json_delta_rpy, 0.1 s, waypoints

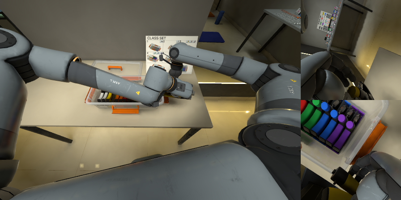R 453 -192 195, -82 28 -51, 50 -10 -86, 51, tips 17 11 124, 27 80 125, 6 78 124, -14 43 56. L 391 -229 245, 43 -28 -86, 43 90 -8, 31, tips 17 -22 123, 26 -69 125, 6 -70 125, -13 -40 67. Base. Camera 120 -15 660, 55 -11 -83, -20 -98 0

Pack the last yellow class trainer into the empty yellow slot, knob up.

{"right": {"position": {"x": 0.1, "y": -0.1, "z": 0.3}, "rotation": {"roll": 0.1, "pitch": -0.2, "yaw": 0.4}, "grip": 0.38, "thumb": {"thumb_x": 3.2, "thumb_y": 32.9, "thumb_z": -6.9}, "index": {"index_x": -1.9, "index_y": -17.5, "index_z": -2.9}, "middle": {"middle_x": 0.0, "middle_y": -16.9, "middle_z": -5.0}, "ring": {"ring_x": 0.2, "ring_y": -0.4, "ring_z": 0.4}}, "left": {"position": {"x": 9.9, "y": -5.3, "z": -17.4}, "rotation": {"roll": -0.1, "pitch": -0.1, "yaw": 0.0}, "grip": 0.20, "thumb": {"thumb_x": 0.0, "thumb_y": -3.0, "thumb_z": 0.0}, "index": {"index_x": -0.3, "index_y": 8.0, "index_z": 0.0}, "middle": {"middle_x": 0.0, "middle_y": 8.1, "middle_z": 0.0}, "ring": {"ring_x": -0.1, "ring_y": 0.0, "ring_z": 0.1}}, "base": {"forward": -0.1, "left": 0.0, "turn_left": 0.0}}
